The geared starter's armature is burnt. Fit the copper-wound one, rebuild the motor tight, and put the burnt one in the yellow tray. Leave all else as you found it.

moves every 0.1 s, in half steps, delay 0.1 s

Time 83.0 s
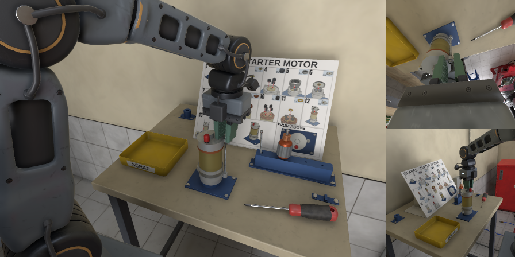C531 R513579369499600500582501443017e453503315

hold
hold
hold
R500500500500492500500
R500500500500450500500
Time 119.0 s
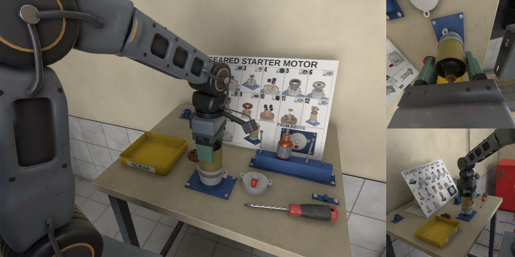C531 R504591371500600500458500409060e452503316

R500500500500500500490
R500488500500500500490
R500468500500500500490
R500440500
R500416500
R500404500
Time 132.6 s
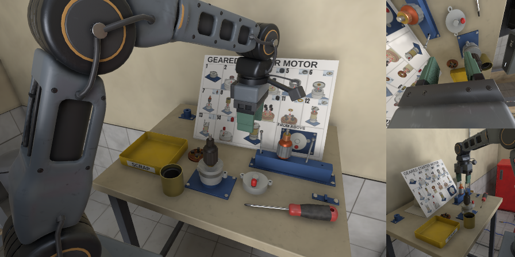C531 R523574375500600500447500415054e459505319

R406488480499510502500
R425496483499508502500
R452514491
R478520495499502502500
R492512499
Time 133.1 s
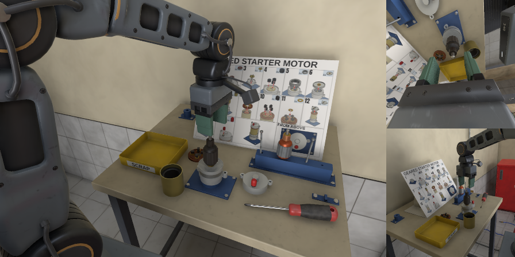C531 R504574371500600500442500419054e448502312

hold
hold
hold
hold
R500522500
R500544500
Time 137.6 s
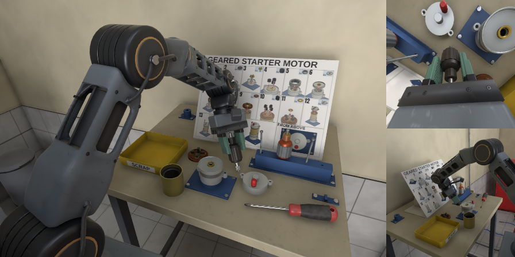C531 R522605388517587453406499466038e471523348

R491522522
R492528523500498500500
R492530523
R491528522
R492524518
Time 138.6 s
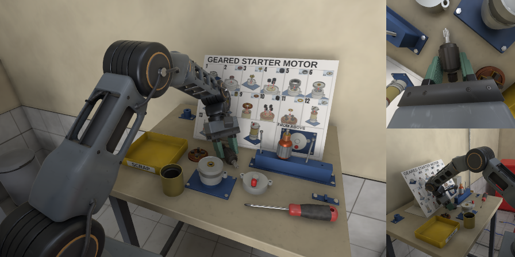C531 R519614396518586453406500465038e472530355

R501504498502500501516
hold
hold
hold
hold
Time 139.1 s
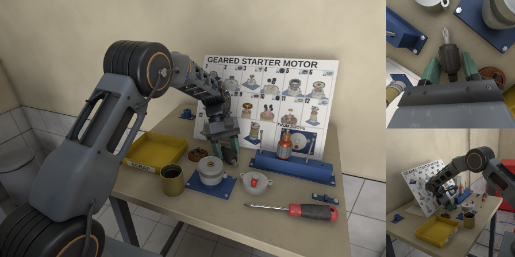C531 R519615396517587453406500465054e472530355

hold
R500486500
R500464500
R501436498
R503410499
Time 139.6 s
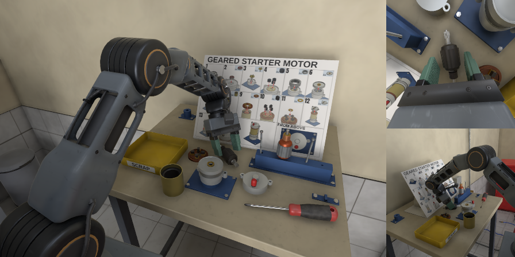C531 R519607396517587454406500465054e471527353

R513398495504494502500
R533400490510482507500
R558418481519468510500
R581446473526454515500
R595466466530444521500
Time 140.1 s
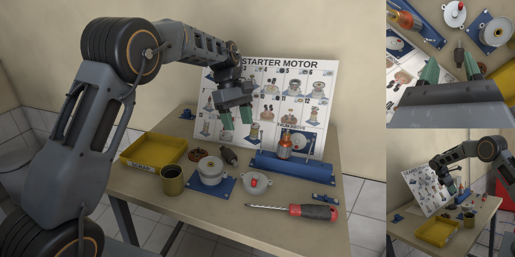C531 R530584392519593470417499445054e471518342

R600474464530440528500
R595478466527442529500
R584482470521448526500
R564494477515458521500
R540512487509474515500
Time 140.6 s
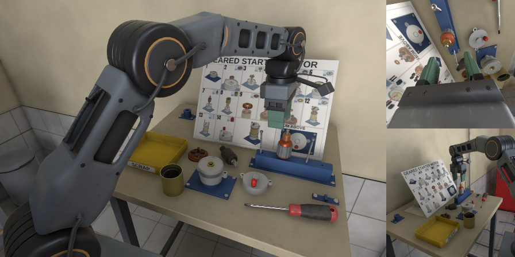C531 R554579384503600498453500412054e484522335

R518520493504486506500
R506512496
R501502498500500500500
R500500500
hold
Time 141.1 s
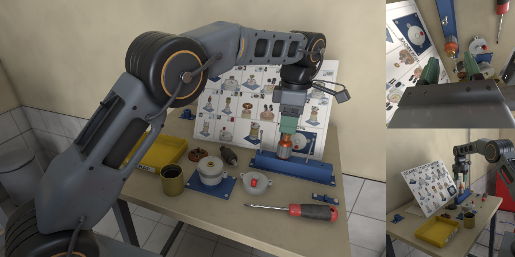C531 R556582383500600500458500409054e487525335

hold
hold
R500522500
R500544500
R500558500
R500558500
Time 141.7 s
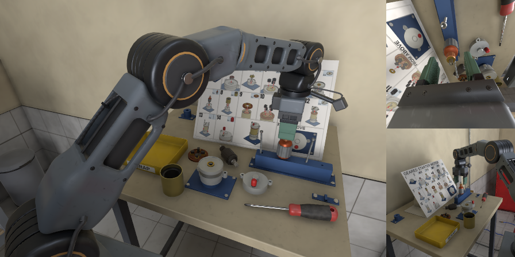C531 R556590383500600500458500409054e488525335

R500552500
R500540500
R498522499
hold
R500500500
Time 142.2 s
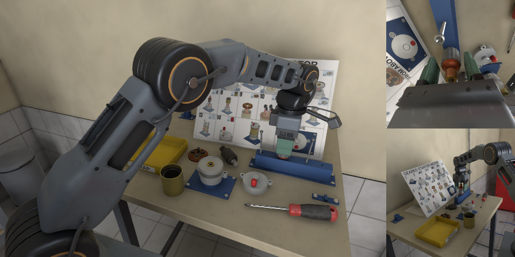C531 R556598383500600500458500409054e489527336

hold
R500500500500498500460
R500500500500500500460
R500500500500500500460
R500500500500500500460
R500500500500500500460
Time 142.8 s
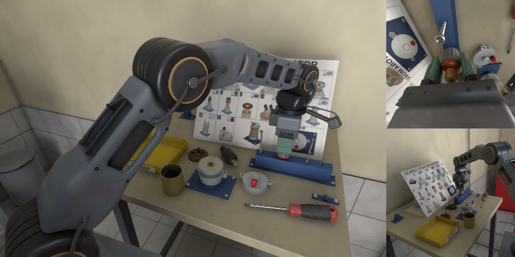C531 R556598383500600500458500409038e489527336

hold
R500496500
R500480500
R500456500
R498430499
R496412498
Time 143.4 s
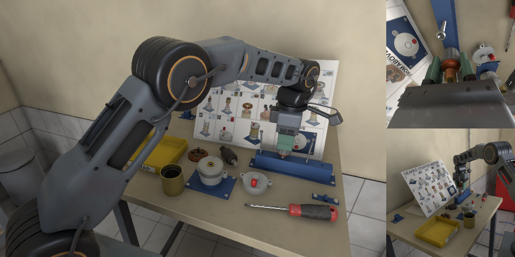C531 R556593383500600500458500409038e488525335

R481410494
R458418491
R433446485
R416472482
R406492480
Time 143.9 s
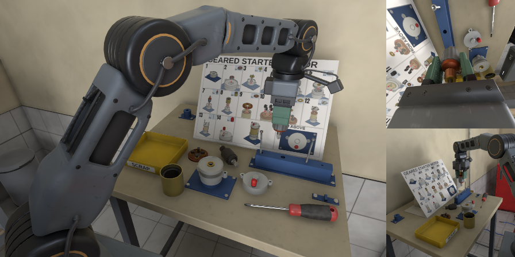C531 R546574380500600500458500409038e476514329

R405500479
R405504477
R405506477
R406506480
R408506481
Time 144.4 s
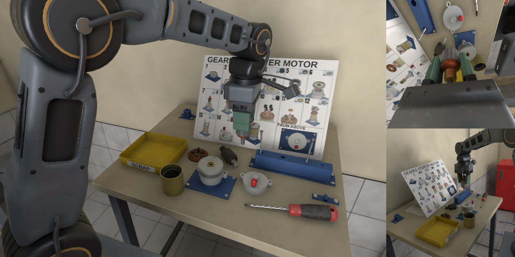C531 R520575374500600500458500409038e457504318

R419514481
R436524486
R464530493
R488528497
R500516500
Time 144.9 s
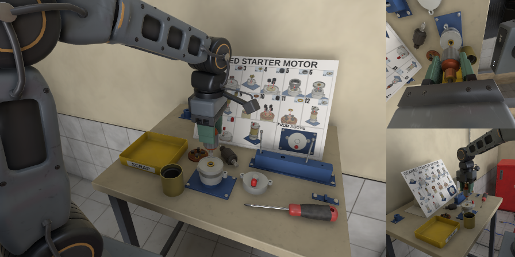C531 R504581371500600500458500409038e450502313

hold
hold
R500498500
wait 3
R500506500
R500514500
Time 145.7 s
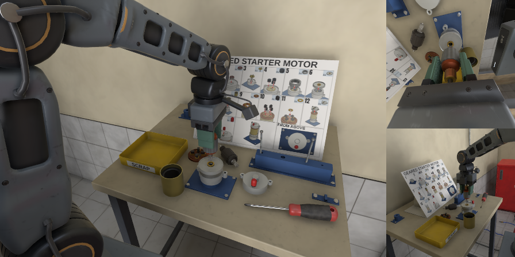C531 R504583371500600500458500409038e450502313

R500520500
R500518500
R500510500
hold
hold
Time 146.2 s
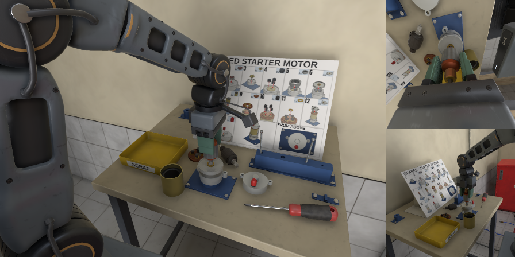C531 R504587371500600500458500409038e451502314

R500506500
R500514500
R500516500
R500512500
R500510500
R500508500
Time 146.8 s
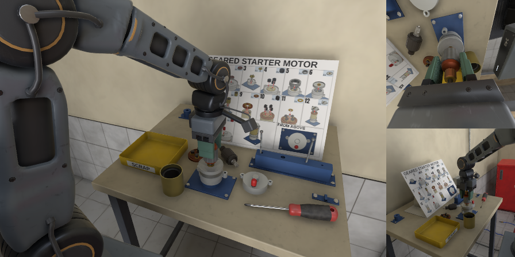C531 R504591371500600500458500409038e452503316

hold
hold
R500504500500500500538
hold
hold
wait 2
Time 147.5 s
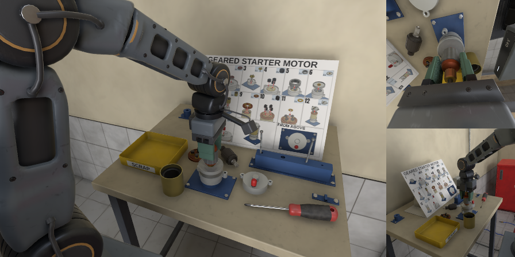C531 R504592371500600500458500409045e453503316

hold
hold
hold
hold
hold
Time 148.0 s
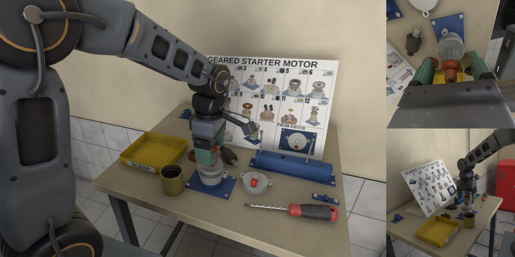C531 R504592371500600500458500409076e453503316

R500488500
R500468500
R501444498
R501420498
R484420497
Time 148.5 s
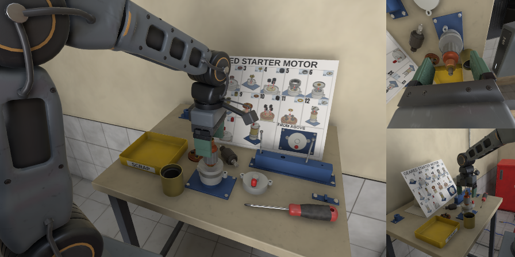C531 R504581371500600500458500409076e449502313

R457438495
R430474490
R415512486
R414544488
R424564490499498502500
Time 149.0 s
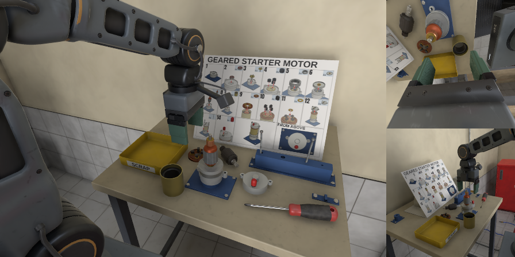C531 R486577368500600500458500409076e440501302

R445578492
R467584495
R486572498
R496552500
R500530500
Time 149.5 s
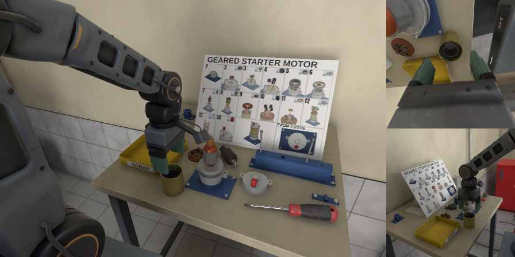C531 R478596367499600499459499409076e442501305

hold
hold
R500500500
R500500500
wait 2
R500512500
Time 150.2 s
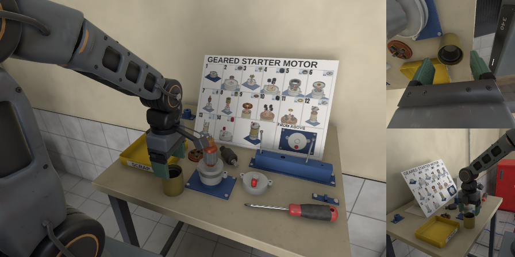C531 R478598367499600500459499409076e442501306

R500526500
R499536502
R499538502
R500532500
R501522498
